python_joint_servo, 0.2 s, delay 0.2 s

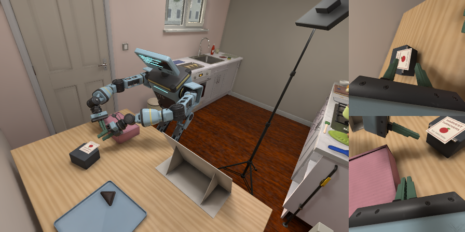R joints 117 10 -90 38 -52 63 -65, 708 -16 67, 10 70 -71, 99 -14 0, 3. L joints 125 25 -105 71 -125 27 -17, 787 105 111, 80 -35 -49, -56 -16 -81, 44. Torso joints 368. Base. Camera 1160 945 850, -67 -51 -54, -66 75 10
right.servo_j([2.036, 0.174, -1.570, 0.666, -0.904, 1.104, -1.131])
right.gripper.move(0.003)
left.servo_j([2.173, 0.441, -1.834, 1.240, -2.189, 0.464, -0.303])
left.gripper.move(0.044)
torso.move(0.368)
base.move(0.000, 0.000, 0.000)

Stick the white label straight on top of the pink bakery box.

right.servo_j([2.030, 0.171, -1.570, 0.659, -0.903, 1.104, -1.136])
right.gripper.move(0.007)
left.servo_j([2.130, 0.292, -1.898, 0.965, -2.000, 0.342, -0.467])
torso.move(0.370)
